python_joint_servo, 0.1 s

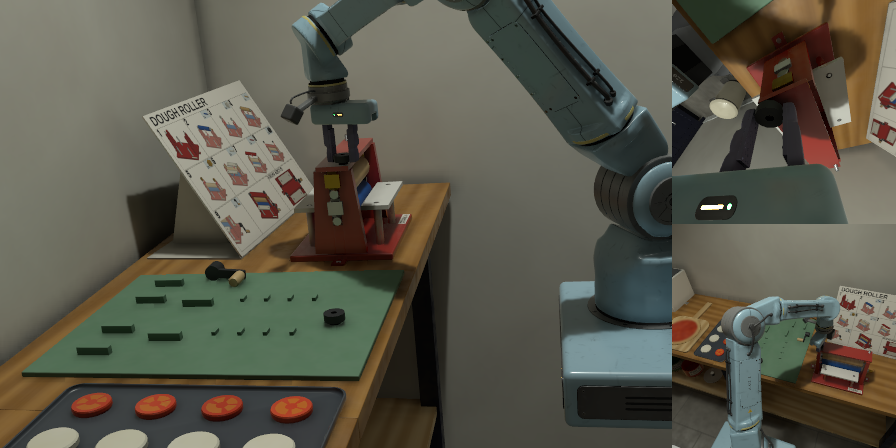R joints -26 32 -59 97 6 80 41, 535 -118 182, 0 0 -100, 97 -24 0, 29. Torso joints 498. Base. Camera 189 1203 469, 25 -93 -29, -97 -23 -11
arm.servo_j([-0.447, 0.557, -1.022, 1.685, 0.105, 1.405, 0.708])
arm.gripper.move(0.029)
torso.move(0.498)
base.move(0.000, 0.000, 0.000)

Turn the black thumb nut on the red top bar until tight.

arm.servo_j([-0.514, 0.630, -1.180, 1.691, 0.184, 1.474, 1.059])
arm.gripper.move(0.020)
